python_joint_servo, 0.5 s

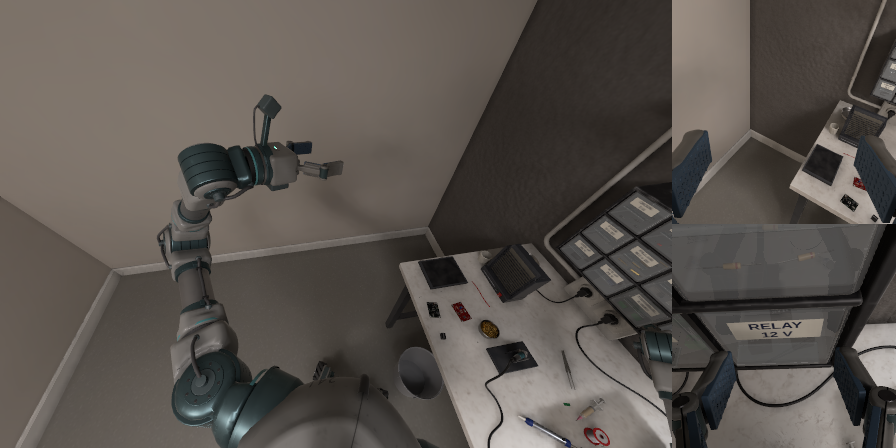R joints 22 69 -8 87 -157 73 62, 506 -733 255, 43 -69 -58, -86 -52 -2, 70. L joints 88 53 -25 125 -102 83 40, 438 193 644, 82 -51 -26, -51 -86 7, 96. Torso joints 406. Base. Camera 69 26 906, 60 24 -76, 36 -93 0
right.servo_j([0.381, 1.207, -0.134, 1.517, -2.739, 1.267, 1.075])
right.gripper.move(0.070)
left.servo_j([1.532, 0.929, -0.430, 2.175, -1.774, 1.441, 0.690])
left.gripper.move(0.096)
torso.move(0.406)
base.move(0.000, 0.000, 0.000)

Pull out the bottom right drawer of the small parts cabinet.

right.servo_j([0.367, 1.212, -0.127, 1.525, -2.735, 1.266, 1.081])
right.gripper.move(0.050)
left.servo_j([1.536, 0.926, -0.432, 2.177, -1.775, 1.444, 0.694])
